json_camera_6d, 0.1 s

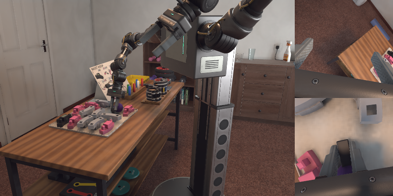R -219 65 1572, -17 99 -3, -90 -14 42, 22. L 8 -159 727, -74 67 10, -33 -48 81, 110. Base. Camera 597, 0 -95 -31
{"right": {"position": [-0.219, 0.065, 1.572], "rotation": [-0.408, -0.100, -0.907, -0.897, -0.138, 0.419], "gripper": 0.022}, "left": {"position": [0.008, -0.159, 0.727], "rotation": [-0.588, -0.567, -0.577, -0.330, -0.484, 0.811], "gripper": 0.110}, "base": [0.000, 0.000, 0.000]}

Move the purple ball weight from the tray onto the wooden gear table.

{"right": {"position": [-0.219, 0.053, 1.568], "rotation": [-0.408, -0.100, -0.908, -0.898, -0.138, 0.418], "gripper": 0.000}, "left": {"position": [0.008, -0.159, 0.727], "rotation": [-0.588, -0.567, -0.578, -0.329, -0.484, 0.810], "gripper": 0.110}, "base": [0.000, 0.000, 0.000]}
